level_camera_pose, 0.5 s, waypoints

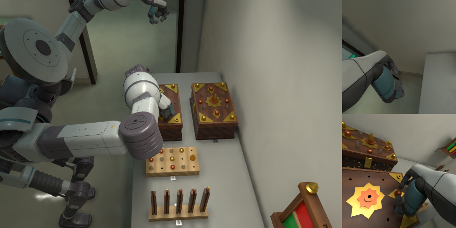R -25 985 874, 0 100 0, 86 0 -52, 15, tips 24 33 133, 26 83 135, 9 54 86. L -53 755 1364, -1 100 0, -72 -1 -69, 10, tips 24 -37 133, 26 -79 135, 9 -54 93. Base. Camera 1130, 2 74 67, 100 -2 0
R494746468500600500586500448015t500500500i500500500m500500500 L487689591499600500428499431010t500500500i500500500m500500500 B500500500

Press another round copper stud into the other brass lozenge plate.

R494741466i500501500m500501507 Lt500501500
